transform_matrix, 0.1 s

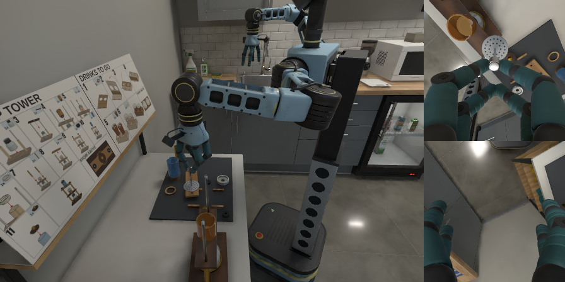R 379 -160 478, 0 0 -100, 0 100 0, 112, tips 19 -66 131, 19 66 131, -19 66 131, -19 -66 131. L 188 628 347, 1 0 -100, 99 -14 1, 7, tips 19 11 130, 19 -12 131, -19 -3 130, -19 7 131. Base. Camera -142 1022 719, 49 -71 -50, -84 -55 -3
right matrix: -1.000 0.000 -0.003 0.379 0.000 1.000 0.000 -0.160 0.003 0.000 -1.000 0.478; gripper: 0.112; thumb: 0.019 -0.066 0.131; index: 0.019 0.066 0.131; middle: -0.019 0.066 0.131; ring: -0.019 -0.066 0.131
left matrix: 0.137 0.991 0.006 0.188 0.991 -0.137 -0.004 0.628 -0.003 0.007 -1.000 0.347; gripper: 0.007; thumb: 0.019 0.011 0.130; index: 0.019 -0.012 0.131; middle: -0.019 -0.003 0.130; ring: -0.019 0.007 0.131
base: 0.000 0.000 0.000

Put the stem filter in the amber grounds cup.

right matrix: -1.000 0.000 -0.002 0.378 0.000 1.000 0.000 -0.160 0.002 0.000 -1.000 0.478
left matrix: 0.137 0.991 0.000 0.136 0.991 -0.137 0.004 0.659 0.004 0.000 -1.000 0.328; gripper: 0.000; thumb: 0.019 0.000 0.125; index: 0.019 0.007 0.122; middle: -0.019 0.015 0.120; ring: -0.019 -0.011 0.121
